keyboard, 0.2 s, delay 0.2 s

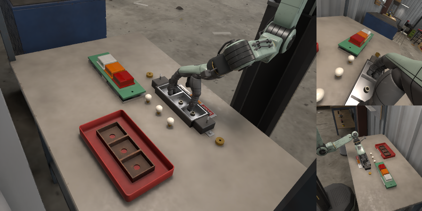R 140 562 695, -15 98 -11, -56 0 83, 78, tips 19 8 149, 31 104 150, 8 105 149, -14 52 68. Base. Camera 597, 7 65 75, 99 -10 0

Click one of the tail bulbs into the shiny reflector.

> r9 s1 x1 middle 0 -1 0 ring 0 -2 6
